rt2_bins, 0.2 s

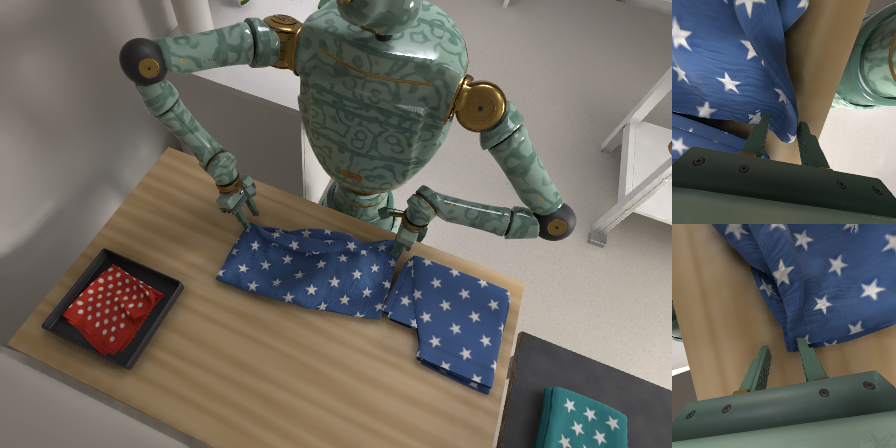R 324 -239 30, 11 38 -92, 99 -4 10, 38. L 234 183 27, 12 -13 -98, -99 -3 -12, 38. Base. Camera 828 185 1090, -48 -15 -86, -39 92 5

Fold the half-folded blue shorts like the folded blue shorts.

0 119 127 130 131 128 128 166 133 128 139 128 142 126 158 128 128 128
